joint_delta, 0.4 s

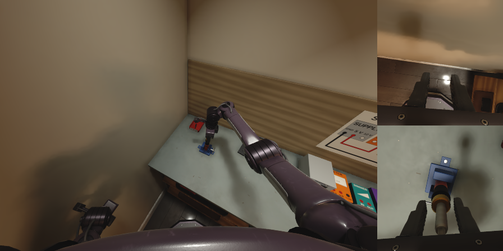R joints 53 6 -25 33 -72 -65 4, 611 -151 151, 0 0 -100, 98 -21 0, 40. L joints -52 23 1 124 19 -65 63, 233 369 105, 18 34 -92, 89 -46 0, 30. Torso joints 913. Base. Camera 133 -2 821, 66 -3 -75, -4 -100 0

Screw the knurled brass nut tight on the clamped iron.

R543513379473474607086500 B500500500
